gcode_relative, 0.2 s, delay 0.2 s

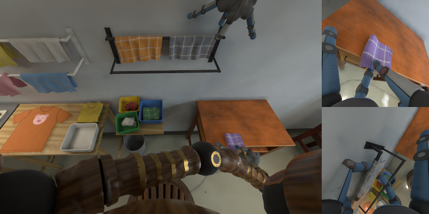R 715 -268 605, 50 1 -87, -82 33 -47, 44, tips 0 -32 179, 144 0 160, 0 32 179, -143 0 160. L 369 -515 8, 78 -10 -61, 58 -23 78, 0, tips 0 4 181, 135 0 166, 0 -15 185, -136 0 166. Base. Head 0 54. Camera 108 -6 860, 58 0 -82, 0 -100 0

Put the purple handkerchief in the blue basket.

T2 G91 G1 X5.1 Y2.1 Z20.3 A-0.9 B2.0 C0.5 S0.0
T2 M100 (index) -5.1 0.0 3.4
T2 M100 (ring) 5.0 0.0 3.4
